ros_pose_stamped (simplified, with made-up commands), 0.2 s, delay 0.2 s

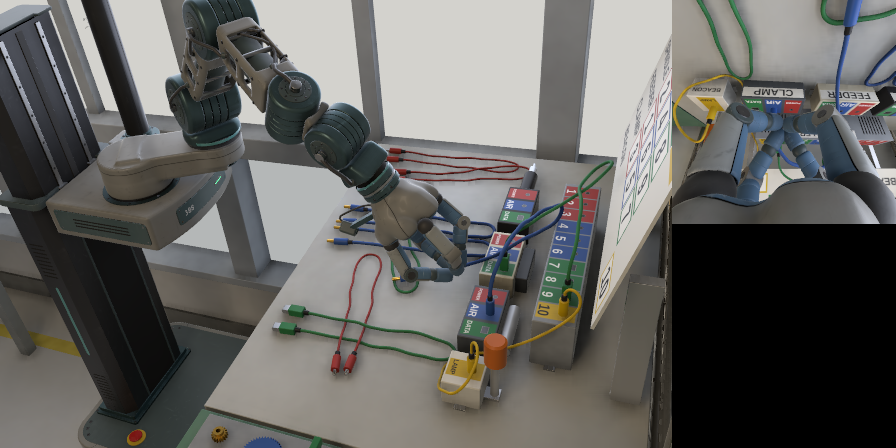R 742 -144 967, 59 4 -81, 52 74 42, 7, tips 0 -15 153, 11 0 152, 0 11 152, -11 0 152. Base. Camera 953 -899 1634, -37 72 -59, 92 38 -12
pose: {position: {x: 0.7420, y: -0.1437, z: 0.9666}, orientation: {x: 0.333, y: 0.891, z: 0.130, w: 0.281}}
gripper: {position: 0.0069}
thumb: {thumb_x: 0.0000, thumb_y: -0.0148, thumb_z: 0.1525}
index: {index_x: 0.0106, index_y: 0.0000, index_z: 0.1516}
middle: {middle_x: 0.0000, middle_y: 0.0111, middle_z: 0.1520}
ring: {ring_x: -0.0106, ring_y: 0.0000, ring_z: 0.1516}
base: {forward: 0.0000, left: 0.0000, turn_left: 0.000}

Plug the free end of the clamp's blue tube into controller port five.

pose: {position: {x: 0.7163, y: -0.1234, z: 0.9671}, orientation: {x: 0.306, y: 0.938, z: 0.069, w: 0.146}}
gripper: {position: 0.0286}
thumb: {thumb_x: 0.0000, thumb_y: -0.0238, thumb_z: 0.1575}
index: {index_x: 0.0240, index_y: 0.0000, index_z: 0.1578}
middle: {middle_x: 0.0000, middle_y: 0.0240, middle_z: 0.1577}
ring: {ring_x: -0.0241, ring_y: 0.0000, ring_z: 0.1576}
base: {forward: -0.0001, left: 0.0000, turn_left: 0.000}
